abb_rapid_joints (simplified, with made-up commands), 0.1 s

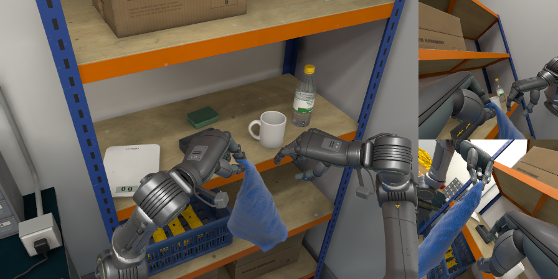R joints 79 60 126 81 -99 33, 520 -230 1048, 51 20 -83, 63 57 52, 31, tips 18 22 148, 18 90 149, 7 52 88, -12 48 79, -26 46 71. L joints 94 16 110 59 -98 50, 508 -73 1146, 17 -70 -70, -61 48 -63, 0, tips 18 -44 149, 20 -61 149, 7 -53 75, -12 -51 66, -26 -50 60. Torso joints 325. Camera -6 252 1682, 71 -34 -62, -45 -89 -2
T_ROB_R: MoveAbsJ [79.4,59.5,125.7,81.2,-98.8,33.1], v10, fine, tool0;
T_ROB_R: g_MoveTo 31.1;
T_ROB_R: Set_thumb [18.1,21.9,148.3];
T_ROB_R: Set_index [18.1,89.8,149.3];
T_ROB_R: Set_middle [7.5,51.7,88.5];
T_ROB_R: Set_ring [-11.6,47.9,78.5];
T_ROB_R: Set_little [-25.7,46.4,70.9];
T_ROB_L: MoveAbsJ [94.2,16.3,110.3,59.2,-97.8,50.0], v10, fine, tool0;
T_ROB_L: g_MoveTo 0.0;
T_ROB_L: Set_thumb [18.1,-43.8,148.8];
T_ROB_L: Set_index [19.7,-61.2,149.5];
T_ROB_L: Set_middle [7.3,-53.5,74.7];
T_ROB_L: Set_ring [-11.8,-51.2,66.5];
T_ROB_L: Set_little [-26.2,-49.6,60.2];
Set_torso [325.0];

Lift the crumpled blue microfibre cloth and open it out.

T_ROB_R: MoveAbsJ [77.1,61.4,125.1,83.3,-96.1,29.9], v100, fine, tool0;
T_ROB_R: g_MoveTo 30.9;
T_ROB_R: Set_thumb [17.9,21.7,148.4];
T_ROB_R: Set_index [17.8,90.0,148.9];
T_ROB_R: Set_middle [7.5,51.6,88.9];
T_ROB_R: Set_ring [-11.7,47.3,78.0];
T_ROB_R: Set_little [-25.5,46.7,70.7];
T_ROB_L: MoveAbsJ [94.2,16.2,110.3,59.2,-97.8,50.0], v10, fine, tool0;
T_ROB_L: Set_thumb [18.8,-57.8,144.7];
T_ROB_L: Set_index [21.7,-49.4,145.7];
T_ROB_L: Set_middle [7.2,-53.2,75.3];
T_ROB_L: Set_ring [-12.0,-51.5,66.2];
T_ROB_L: Set_little [-25.7,-49.6,60.1];
